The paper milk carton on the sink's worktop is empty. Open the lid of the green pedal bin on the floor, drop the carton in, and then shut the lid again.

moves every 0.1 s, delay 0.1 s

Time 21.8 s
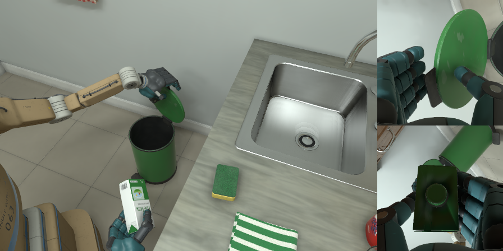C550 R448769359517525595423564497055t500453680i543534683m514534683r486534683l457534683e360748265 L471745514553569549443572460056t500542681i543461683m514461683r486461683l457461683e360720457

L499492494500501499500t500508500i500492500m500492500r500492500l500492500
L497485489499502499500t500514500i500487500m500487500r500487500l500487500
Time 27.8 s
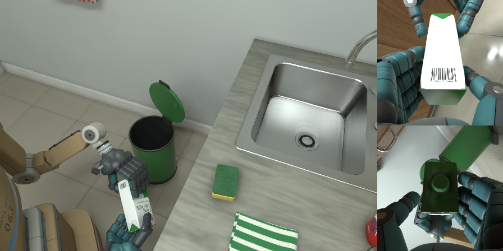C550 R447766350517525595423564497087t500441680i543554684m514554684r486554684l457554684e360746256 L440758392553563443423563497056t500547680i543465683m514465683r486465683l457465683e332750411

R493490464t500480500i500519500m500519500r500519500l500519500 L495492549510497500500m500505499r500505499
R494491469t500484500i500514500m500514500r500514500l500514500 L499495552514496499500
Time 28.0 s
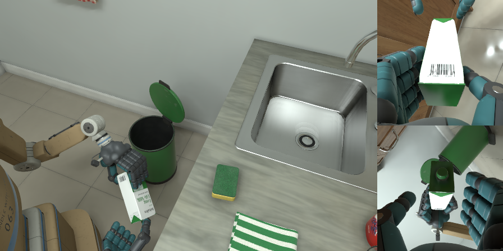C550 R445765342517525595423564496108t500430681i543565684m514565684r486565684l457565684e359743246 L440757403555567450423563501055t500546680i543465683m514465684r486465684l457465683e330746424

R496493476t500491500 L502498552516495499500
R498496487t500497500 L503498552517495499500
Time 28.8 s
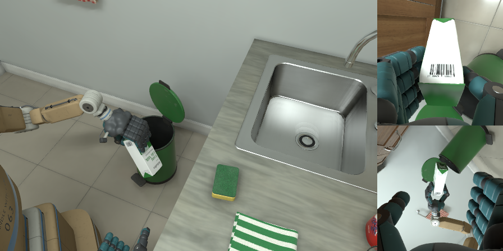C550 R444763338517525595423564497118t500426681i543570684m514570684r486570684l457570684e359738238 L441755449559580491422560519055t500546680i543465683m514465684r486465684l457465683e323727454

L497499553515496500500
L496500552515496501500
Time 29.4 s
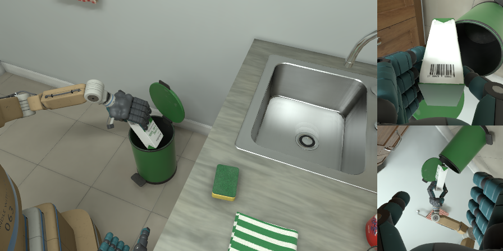C550 R444763338517525595423564497118t500426681i543570684m514570684r486570684l457570684e359738238 L439759483556580520418549530055t500546680i543465683m514465684r486465684l457465683e321718461

L496526543514497504500
L499536533512498505500
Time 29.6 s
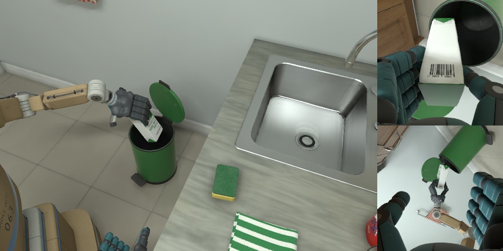C550 R444763338517525595423564497118t500426681i543570684m514570684r486570684l457570684e359738238 L438764490554580527417545532055t500546680i543465683m514465684r486465684l457465683e322721460

L501543524511498506500
L502543514509498506500
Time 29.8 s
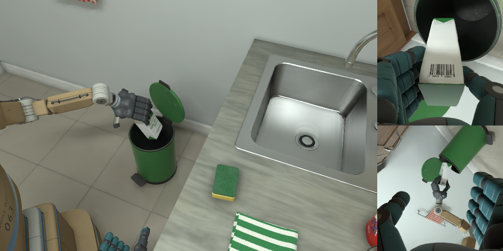C550 R444763338517525595423564497118t500426681i543570684m514570684r486570684l457570684e359738238 L439773497550580533415539535055t500546680i543465683m514465684r486465684l457465683e326727455

L502538507507499505500
L503530502505500504500
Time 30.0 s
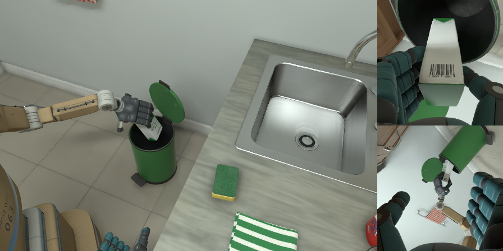C550 R444763338517525595423564497118t500426681i543570684m514570684r486570684l457570684e359738238 L439782499547580538413534536055t500546680i543465683m514465684r486465684l457465683e330731450

L502523499503500503500
L501512497
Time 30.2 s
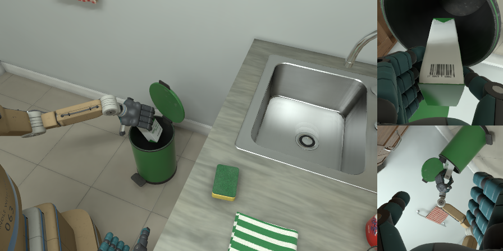C550 R444763338517525595423564497118t500426681i543570684m514570684r486570684l457570684e359738238 L440788500545580540412530537055t500546680i543465683m514465684r486465684l457465683e332734447

hold
hold
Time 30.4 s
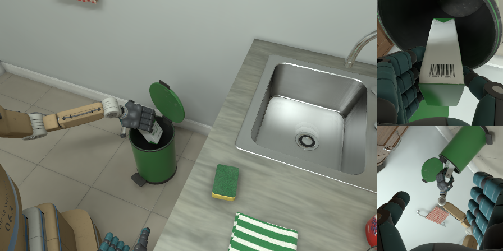C550 R444763338517525595423564497118t500426681i543570684m514570684r486570684l457570684e359738238 L440788499545580540412531537055t500546680i543465683m514465684r486465684l457465683e333735446

hold
Lt500492499i500504499m500504499r500504499l500504499
Lt500497500i500501500m500501500r500501500l500501500
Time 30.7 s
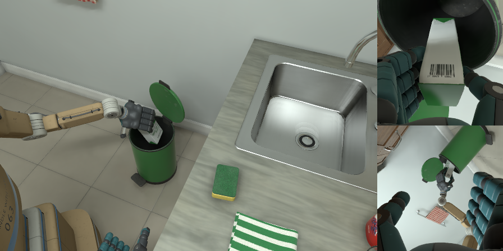C550 R444763338517525595423564497118t500426681i543570684m514570684r486570684l457570684e359738238 L440788499545580540412531537057t500548680i543464684m514464684r486464684l457464684e333735446

Lt500501500i500499500m500499500r500499500l500499500
Lt500501500i500498500m500498500r500498500l500498500
Lt500502500i500498500m500498500r500498500l500498500
Lt500502500i500498500m500498500r500498500l500498500
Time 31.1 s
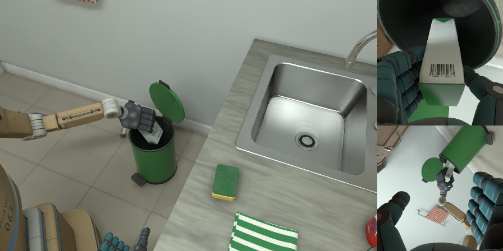C550 R444763338517525595423564497118t500426681i543570684m514570684r486570684l457570684e359738238 L440788499545580540412531537059t500548680i543463684m514463684r486463684l457463684e333735446

Lt500506500i500493500m500493500r500493500l500493500
Lt500511500i500486500m500486500r500486500l500486500
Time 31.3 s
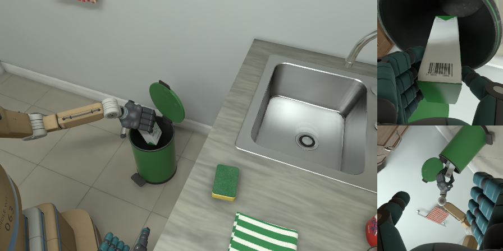C550 R444763338517525595423564497118t500426681i543570684m514570684r486570684l457570684e359738238 L440788499545580540412531537065t500551680i543460684m514460684r486460684l457460684e333735446

Lt500509500
Lt500504500
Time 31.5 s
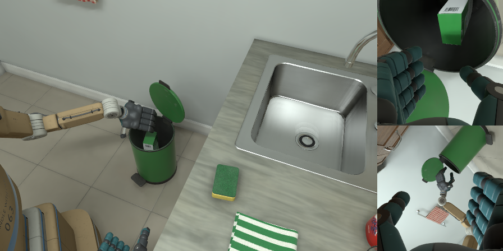C550 R444763338517525595423564497118t500426681i543570684m514570684r486570684l457570684e359738238 L440788499545580540412531537079t500556680i543451684m514451684r486451684l457451684e333735446

Lt500499500
hold
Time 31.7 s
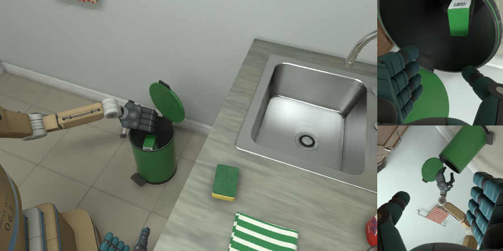C550 R444763338517525595423564497118t500426681i543570684m514570684r486570684l457570684e359738238 L440788499545580540412531537081t500556680i543449684m514449684r486449684l457449684e333735446

hold
hold
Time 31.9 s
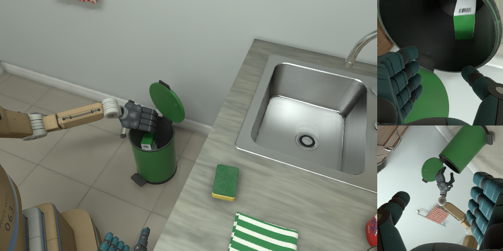C550 R444763338517525595423564497118t500426681i543570684m514570684r486570684l457570684e359738238 L440788499545580540412531537080t500555680i543449684m514449684r486449684l457449684e333735446

hold
L501485498499497498500t500496500i500504500m500504500r500504500l500504500
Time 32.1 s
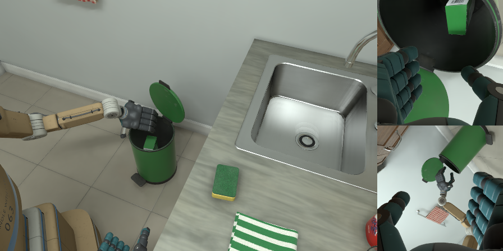C550 R444763338517525595423564497118t500426681i543570684m514570684r486570684l457570684e359738238 L440788499545580540412531537080t500555680i543449684m514449684r486449684l457449684e333735446

L502471496498494495500t500491500i500510500m500510500r500510500l500510500
L504457494497492493500t500488500i500511500m500511500r500511500l500511500
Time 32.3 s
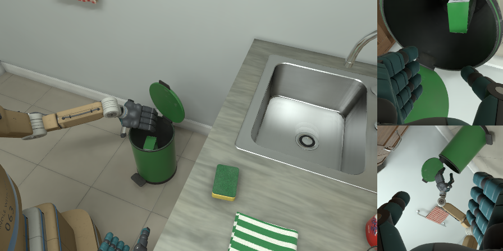C550 R444763338517525595423564497118t500426681i543570684m514570684r486570684l457570684e359738238 L440781498546579541412535531070t500551680i543455684m514455684r486455684l457455684e332733447

L504451491496491492500t500496500i500501500m500501500r500501500l500501500
L506447490495490491500t500499500i500501500m500501500r500501500l500501500
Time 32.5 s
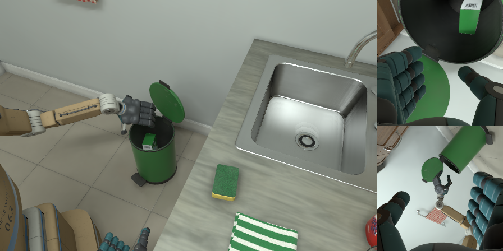C550 R444763338517525595423564497118t500426681i543570684m514570684r486570684l457570684e359738238 L442770496548577541412542524064t500547680i543457684m514457684r486457684l457457684e331731450

L506446491495489490500t500495500i500503500m500503500r500503500l500503500
L507446493495489490500t500496500i500503500m500503500r500503500l500503500
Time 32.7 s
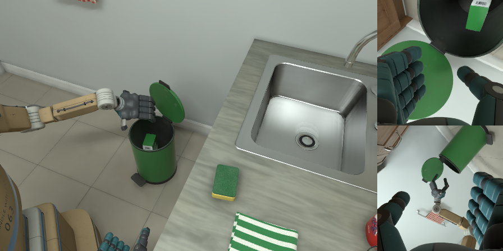C550 R444763338517525595423564497118t500426681i543570684m514570684r486570684l457570684e359738238 L443759494550575543414549515062t500546680i543459684m514459684r486459684l457459684e330728454

L508446494495488490500t500498500
L511447496495488490500t500498500i500501500m500501500r500501500l500501500
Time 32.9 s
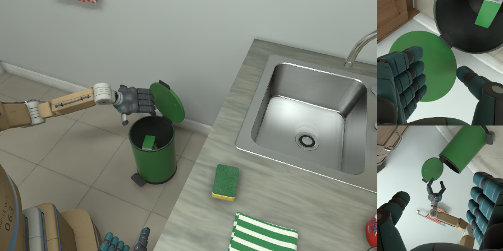C550 R444763338517525595423564497118t500426681i543570684m514570684r486570684l457570684e359738238 L444750493552574544416554507060t500545680i543459684m514459684r486459684l457459684e332724458

L514449499494488489500t500494499i500503499m500503499r500503499l500503499
L518454507493487489500t500498500i500501500m500501500r500501500l500501500
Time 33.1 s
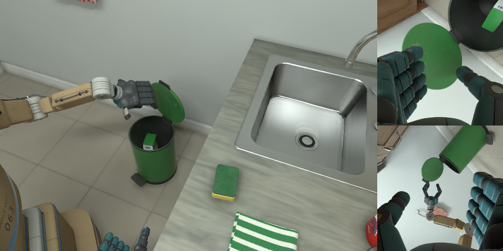C550 R444763338517525595423564497118t500426681i543570684m514570684r486570684l457570684e359738238 L448738493554571546422563495056t500543680i543461683m514461683r486461683l457461683e335720461

L522461514493487490500t500494499i500503499m500503499r500503499l500503499
L527472521493487490500t500500501i500499500m500499500r500499500l500499500
